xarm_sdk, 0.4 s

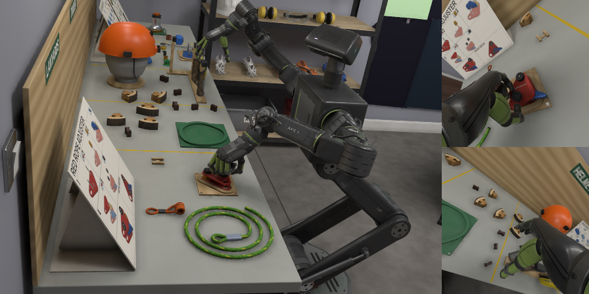R 395 -304 1081, 0 1 -100, 100 -9 0, 96, tips 15 -12 123, 21 106 124, 4 106 125, -13 107 122, -28 104 102. L 431 285 886, 0 0 -100, -99 -15 0, 18, tips 17 -24 107, 17 -70 108, 6 -44 74, -10 -41 66, -21 -39 60. Base. Camera 782 1623 1659, -21 -87 -44, -98 18 12
right.set_servo_cartesian([394.8, -303.9, 1080.6, 179.8, -0.4, 84.7])
right.set_gripper_position(850)
right.move_thumb(15.0, -12.0, 123.1)
right.move_index(21.1, 105.7, 124.2)
right.move_middle(4.0, 106.3, 125.3)
right.move_ring(-12.5, 106.7, 121.6)
right.move_little(-28.1, 104.4, 102.2)
left.set_servo_cartesian([430.7, 284.9, 885.5, -179.9, 0.0, -81.4])
left.set_gripper_position(161)
left.move_thumb(16.6, -23.7, 106.8)
left.move_index(17.3, -70.1, 107.8)
left.move_middle(6.1, -43.7, 74.3)
left.move_ring(-10.0, -40.6, 65.7)
left.move_little(-21.2, -38.7, 59.5)
base.move(0.0, 0.0, 0.0)

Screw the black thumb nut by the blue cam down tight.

right.set_servo_cartesian([395.4, -304.7, 1080.2, 179.9, -0.5, 84.7])
right.move_thumb(14.9, -12.0, 123.1)
left.set_servo_cartesian([430.4, 282.5, 886.2, -179.8, 0.4, -32.4])
left.set_gripper_position(158)
left.move_thumb(16.5, -23.7, 106.8)
left.move_index(17.3, -70.0, 107.7)
left.move_middle(6.2, -43.8, 73.7)
left.move_ring(-10.1, -39.9, 65.8)
left.move_little(-20.9, -38.8, 59.6)
